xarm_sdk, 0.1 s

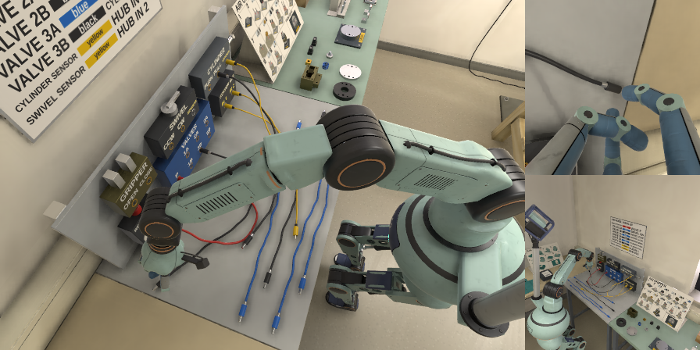R 587 366 51, 14 29 -95, 40 86 32, 31, tips 0 28 102, 18 11 147, -18 11 147. Base. Camera 312 435 787, 17 -49 -86, -94 -34 1
arm.set_servo_cartesian([586.6, 365.7, 50.6, 161.3, 0.2, 155.2])
arm.set_gripper_position(186)
arm.move_thumb(0.0, 28.2, 102.5)
arm.move_index(18.5, 10.8, 146.5)
arm.move_middle(-18.2, 10.5, 146.8)
base.move(0.0, 0.0, 0.0)

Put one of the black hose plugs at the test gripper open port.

arm.set_servo_cartesian([588.0, 364.8, 30.3, 161.3, 0.3, 154.9])
arm.set_gripper_position(184)
arm.move_thumb(0.0, 28.1, 102.7)
arm.move_index(18.3, 10.5, 146.4)
arm.move_middle(-17.9, 10.3, 146.7)
base.move(-0.1, 0.0, 0.0)
